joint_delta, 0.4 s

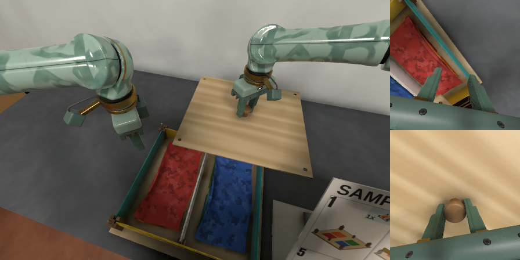R joints 111 29 -113 87 127 -88 51, 546 -164 128, 0 -1 -100, -48 88 0, 33. L joints 100 41 -90 121 126 -110 49, 412 149 165, 1 0 -100, 92 39 1, 46. Torso joints 290. Base. Head 0 52. Camera 161 0 518, 62 0 -79, 0 -100 0

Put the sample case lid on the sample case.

R500392499437528507540490 L502501501501502500501500 T499 B500500500
